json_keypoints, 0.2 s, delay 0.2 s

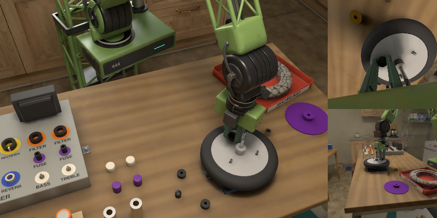R 764 -35 65, 0 0 -100, 97 24 0, 21. Base. Camera 1106 -507 769, -55 40 -73, 58 81 0
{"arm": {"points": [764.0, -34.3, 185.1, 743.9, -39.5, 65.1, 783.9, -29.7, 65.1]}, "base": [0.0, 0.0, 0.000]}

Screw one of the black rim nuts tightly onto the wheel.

{"arm": {"points": [764.3, -34.3, 185.2, 737.7, -24.6, 65.3, 790.5, -44.4, 65.2]}, "base": [-0.1, -0.2, 0.000]}
